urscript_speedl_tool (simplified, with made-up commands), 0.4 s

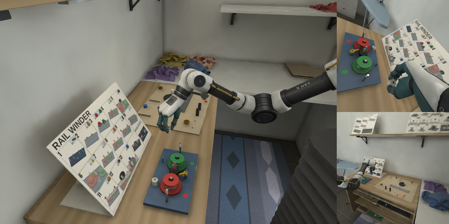R 5 530 701, -6 100 -1, -80 -5 -60, 13, tips 16 34 124, 23 61 125, 6 63 125, -10 43 56, -22 42 51. Base. Camera 642, 0 54 84, 100 0 0

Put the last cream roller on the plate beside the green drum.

speedl(in_tool([0.121, 0.142, 0.019, -0.02, -0.04, -0.68]), a=5)
rq_move(255)
set_thumb([0.000, 0.000, 0.000])
set_index([0.000, 0.000, 0.000])
set_middle([0.000, 0.000, 0.000])
set_ring([0.000, 0.000, 0.000])
set_little([0.000, 0.000, 0.000])
set_base([0.000, 0.000, 0.000])
